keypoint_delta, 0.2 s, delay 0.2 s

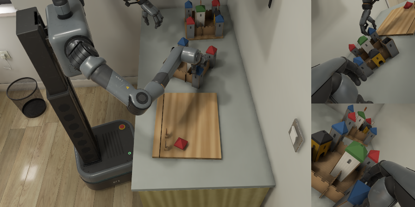R 134 1114 1137, 2 100 0, 53 -1 85, 44, tips 17 15 124, 26 76 125, 6 76 125, -13 42 57. L -106 1040 1467, 1 100 0, -86 1 51, 45, tips 17 -16 123, 26 -78 124, 6 -78 124, -15 -78 121. Base. Camera 1232, -6 77 64, 100 8 0

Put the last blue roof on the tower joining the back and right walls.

R501502500501500503497500496t500500500i500500500m500500501r500499500 L501500500495501502503501498t500500500i500500500m500500500r500499500 B500500500
